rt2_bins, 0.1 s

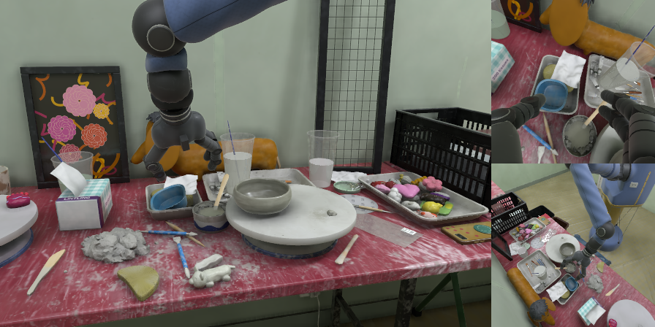R 861 -699 133, 28 -53 -80, -69 -69 21, 97, tips 0 -60 177, 15 59 179, -15 59 179. Camera 378 -15 409, 41 -86 -31, -90 -43 0

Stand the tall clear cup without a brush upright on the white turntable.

0 112 122 136 128 120 127 74 128 128 128 128 128 128 128 128 128
